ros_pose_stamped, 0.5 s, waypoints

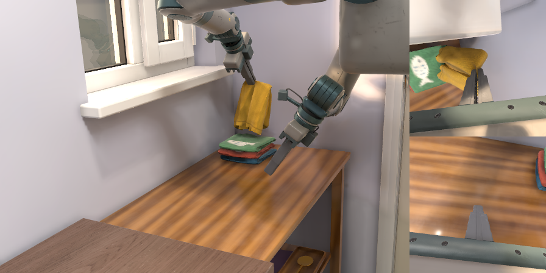R 342 -77 855, 56 0 -83, 0 -100 0, 0. L 537 -399 1039, 0 -68 -73, 0 -73 68, 4. Base. Camera -99 1024 1285, 48 -83 -27, -87 -49 -5
right_pose: {position: {x: 0.3425, y: -0.0765, z: 0.8551}, orientation: {x: -0.956, y: -0.002, z: -0.294, w: 0.002}}
right_gripper: {position: 0.0000}
left_pose: {position: {x: 0.5367, y: -0.3991, z: 1.0391}, orientation: {x: 0.931, y: -0.001, z: 0.000, w: 0.365}}
left_gripper: {position: 0.0036}
base: {forward: 0.0000, left: 0.0000, turn_left: 0.000}

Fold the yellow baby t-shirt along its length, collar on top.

right_pose: {position: {x: 0.3424, y: -0.0767, z: 0.8552}, orientation: {x: -0.956, y: -0.002, z: -0.294, w: 0.002}}
left_pose: {position: {x: 0.5261, y: -0.3323, z: 1.0398}, orientation: {x: 0.949, y: 0.001, z: -0.002, w: 0.317}}
left_gripper: {position: 0.0060}
base: {forward: 0.0001, left: 0.0000, turn_left: 0.000}
